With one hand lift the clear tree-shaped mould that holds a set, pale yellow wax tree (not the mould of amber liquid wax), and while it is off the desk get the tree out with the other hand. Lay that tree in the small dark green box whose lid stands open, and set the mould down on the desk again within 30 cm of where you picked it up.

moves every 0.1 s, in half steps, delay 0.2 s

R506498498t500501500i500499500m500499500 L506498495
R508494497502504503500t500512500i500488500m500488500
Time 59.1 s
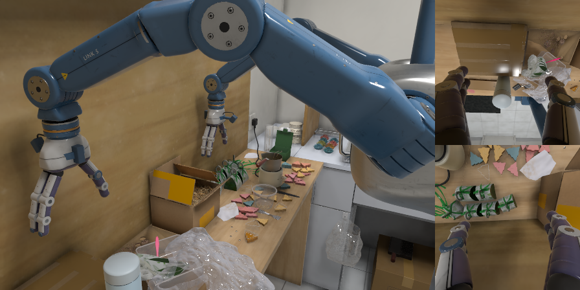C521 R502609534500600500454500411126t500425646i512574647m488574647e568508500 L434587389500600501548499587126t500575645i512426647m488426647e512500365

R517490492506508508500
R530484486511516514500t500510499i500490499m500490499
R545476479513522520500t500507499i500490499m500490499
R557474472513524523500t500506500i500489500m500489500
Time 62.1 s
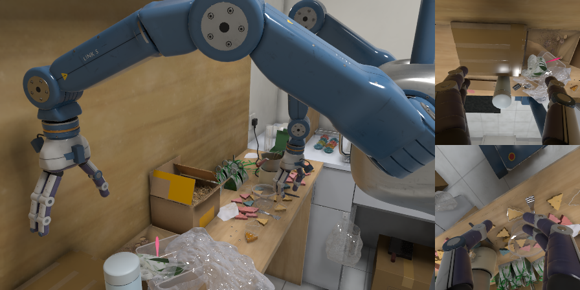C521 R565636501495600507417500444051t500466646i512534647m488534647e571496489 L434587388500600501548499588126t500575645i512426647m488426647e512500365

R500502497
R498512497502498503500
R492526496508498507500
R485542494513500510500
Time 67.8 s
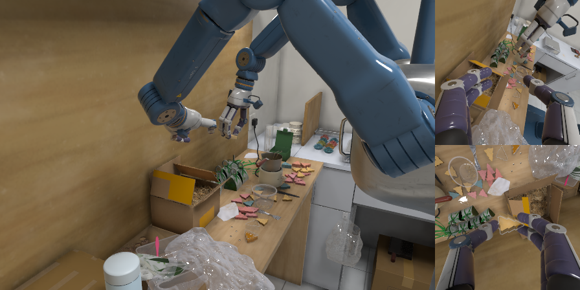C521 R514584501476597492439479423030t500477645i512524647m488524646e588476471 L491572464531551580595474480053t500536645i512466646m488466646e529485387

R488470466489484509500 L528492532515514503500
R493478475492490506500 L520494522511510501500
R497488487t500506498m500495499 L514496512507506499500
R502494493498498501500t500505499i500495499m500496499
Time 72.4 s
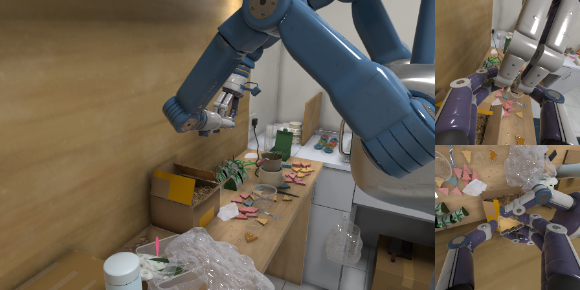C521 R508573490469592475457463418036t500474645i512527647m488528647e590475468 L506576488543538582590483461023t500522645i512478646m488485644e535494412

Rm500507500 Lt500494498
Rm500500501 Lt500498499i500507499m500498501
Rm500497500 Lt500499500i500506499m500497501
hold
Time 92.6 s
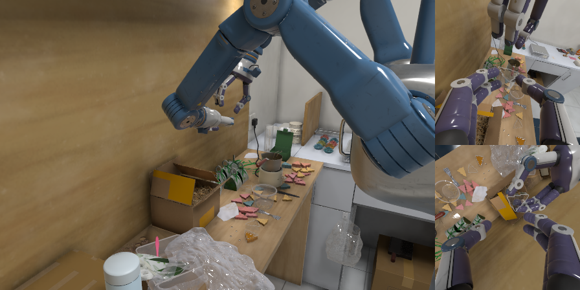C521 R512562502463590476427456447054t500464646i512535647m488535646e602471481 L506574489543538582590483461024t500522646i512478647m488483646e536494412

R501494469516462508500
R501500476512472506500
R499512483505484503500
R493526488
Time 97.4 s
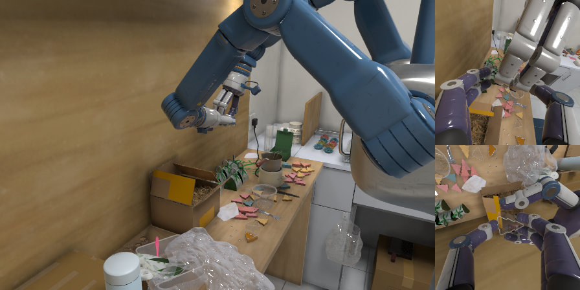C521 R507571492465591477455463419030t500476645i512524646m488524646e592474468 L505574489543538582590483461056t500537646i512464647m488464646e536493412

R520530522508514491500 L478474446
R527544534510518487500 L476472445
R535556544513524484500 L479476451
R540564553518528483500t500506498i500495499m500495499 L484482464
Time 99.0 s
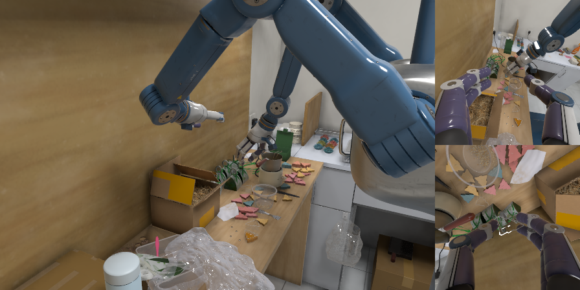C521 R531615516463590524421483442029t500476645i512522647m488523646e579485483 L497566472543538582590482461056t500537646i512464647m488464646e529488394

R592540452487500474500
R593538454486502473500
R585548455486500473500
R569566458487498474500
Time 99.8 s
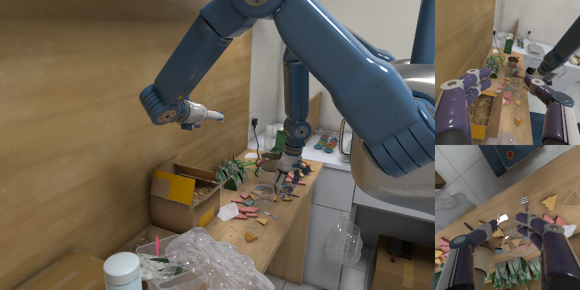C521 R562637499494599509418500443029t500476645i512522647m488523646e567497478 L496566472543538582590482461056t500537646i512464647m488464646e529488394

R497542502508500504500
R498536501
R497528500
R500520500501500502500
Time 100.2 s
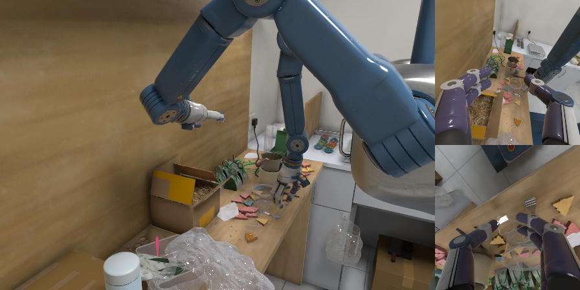C521 R561647500492599514418501443029t500476645i512522647m488523646e562507482 L497566472543538582590483461056t500537646i512464647m488464646e529488394

R500512500
R500506497
hold
R502500496
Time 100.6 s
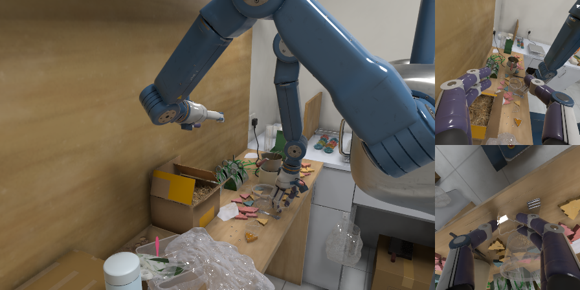C521 R561651501491599514418501443029t500476645i512522647m488523646e560512485 L497566472543538582590482461056t500537646i512464647m488464646e529488394

hold
hold
hold
Rt500504499i500497499m500497499
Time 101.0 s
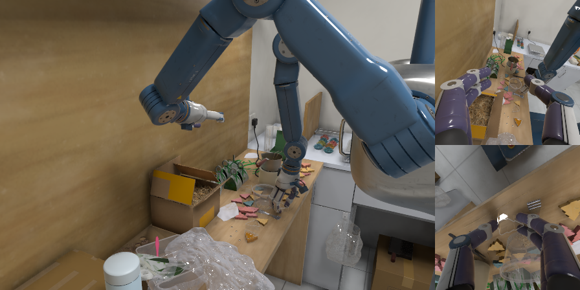C521 R561651501491599514418501443029t500476645i512522647m488523646e560513486 L497566472543538582590482461056t500537646i512464647m488464646e529488394

Rt500501500i500499500m500499500
Rt500498500i500502500m500502500
Rt500496500i500504500m500504500
R502498496t500489500i500512500m500511500
Rt500489500i500514500m500513500
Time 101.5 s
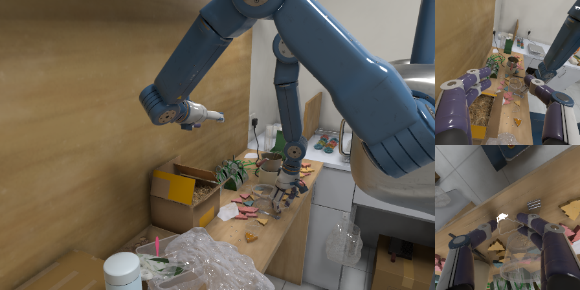C521 R561651501491599514418501443032t500474646i512524647m488525646e560513486 L497566472543538582590482461056t500537646i512464647m488464646e529488394

Rt500493500i500509500m500508500
Ri500503500m500503500
hold
Rm500499500
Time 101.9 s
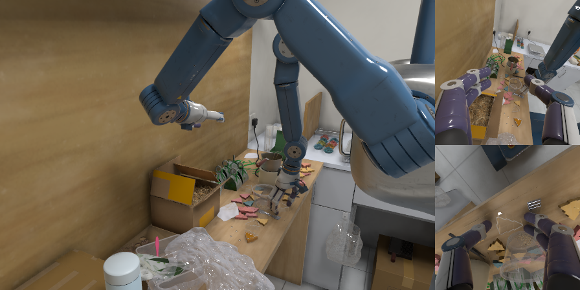C521 R561651501491599514418501443054t500464646i512536647m488536646e560513486 L497566472543538582590482461056t500537646i512464647m488464646e529488394

hold
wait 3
R503490495
R504478492
R507462489497500500500
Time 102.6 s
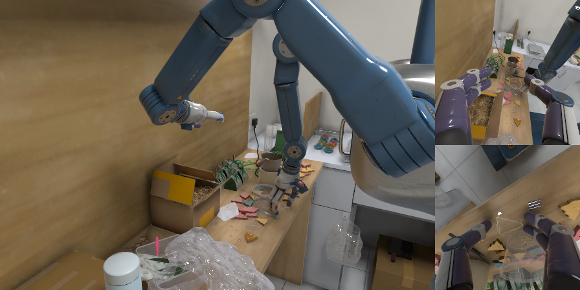C521 R561651501491599514418501443054t500464646i512535647m488535647e560513486 L497566472543538582590482461056t500537646i512464647m488464646e529488394

R508444488493500498500
R505432493493500498500
R497426500494500499500
R491434507497500502500
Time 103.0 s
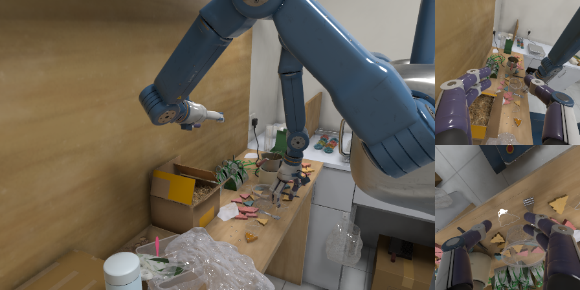C521 R561642500492599511418500443054t500464646i512535647m488535647e563505482 L496566472543538582590482461056t500537646i512464647m488464646e529488394

R487452513502500506500
R489472512502500506500
hold
hold
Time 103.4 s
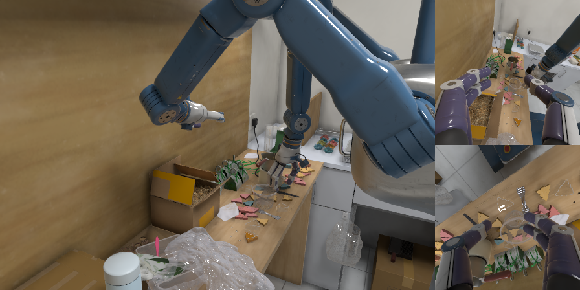C521 R558629502489599511418497443054t500464646i512535647m488535647e572492479 L497566472543538582590483461056t500537646i512464647m488464646e529488394

hold
hold
hold
hold
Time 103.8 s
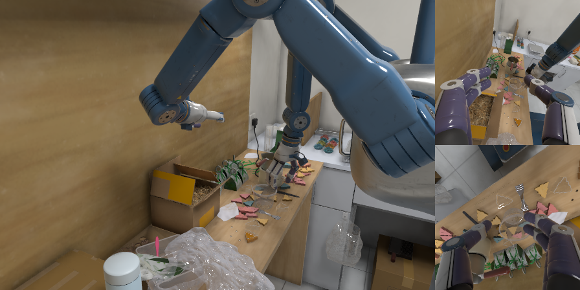C521 R558628502489599511418497443054t500464646i512535647m488535647e573490479 L497566472543538582590482461056t500537646i512464647m488464646e529488394

hold
hold
hold
hold
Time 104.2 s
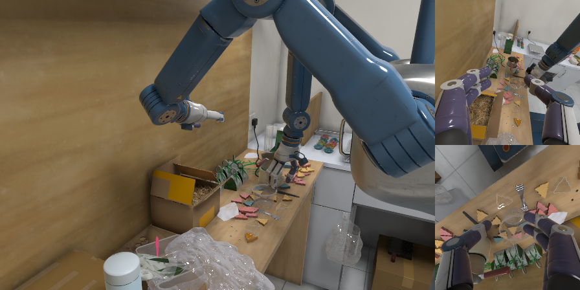C521 R558628502489599511418497443054t500464646i512535647m488535647e573490479 L497566472543538582590482461056t500537646i512464647m488464646e529488394

hold
hold
hold
hold
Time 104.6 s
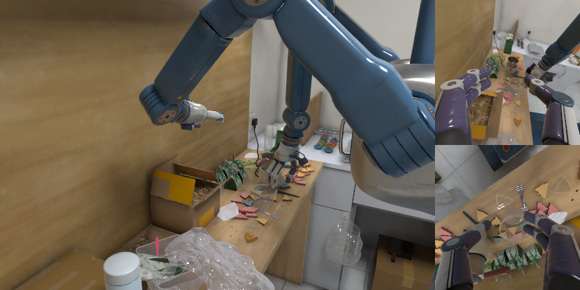C521 R558628502489599511418497443054t500464646i512535647m488535647e573490479 L497566472543538582590482461056t500537646i512464647m488464646e529488394

done
